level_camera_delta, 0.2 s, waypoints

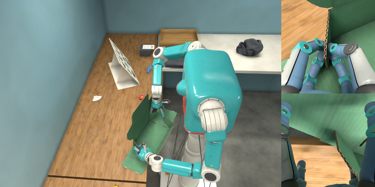R 67 1243 1162, -1 100 0, -75 0 -67, 126, tips 0 -72 123, 73 0 123, 0 69 125, -73 0 123. L -68 1241 857, -55 36 76, 46 -62 63, 0, tips 0 5 121, 9 0 121, 0 -8 122, -7 0 122. Base. Camera 2102, -3 67 74, 100 4 0

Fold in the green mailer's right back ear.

R499500505500499499500i500500500m500507497r500500500 L499517503498500501500t500478482i468500472m500532471r533500468 B500500500
